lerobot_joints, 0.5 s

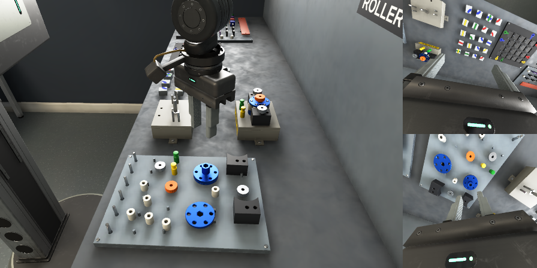R joints 114 22 -126 88 -64 24 114, 587 -237 148, -1 0 -100, -63 77 0, 34. L joints 132 15 -131 76 -74 46 143, 591 229 332, 0 0 -100, 0 100 0, 110. Torso joints 759. Base. Camera 573 -645 449, 2 79 -62, 100 -3 -2
{"right_j1.pos": 114.0, "right_j2.pos": 22.1, "right_j3.pos": -126.4, "right_j4.pos": 87.6, "right_j5.pos": -64.2, "right_j6.pos": 23.5, "right_j7.pos": 114.3, "right_grip.pos": 31, "left_j1.pos": 132.4, "left_j2.pos": 14.7, "left_j3.pos": -130.8, "left_j4.pos": 76.4, "left_j5.pos": -74.3, "left_j6.pos": 45.8, "left_j7.pos": 143.0, "left_grip.pos": 100, "t1.pos": 758.6, "forward.pos": 0.0, "left.pos": 0.0, "turn_left.pos": 0.0}

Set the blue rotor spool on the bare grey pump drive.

{"right_j1.pos": 104.1, "right_j2.pos": 21.2, "right_j3.pos": -125.9, "right_j4.pos": 84.2, "right_j5.pos": -60.8, "right_j6.pos": 16.1, "right_j7.pos": 98.8, "right_grip.pos": 31, "left_j1.pos": 132.4, "left_j2.pos": 15.0, "left_j3.pos": -130.6, "left_j4.pos": 76.7, "left_j5.pos": -74.2, "left_j6.pos": 45.6, "left_j7.pos": 143.2, "left_grip.pos": 100, "t1.pos": 759.5, "forward.pos": 0.1, "left.pos": 0.0, "turn_left.pos": 0.0}
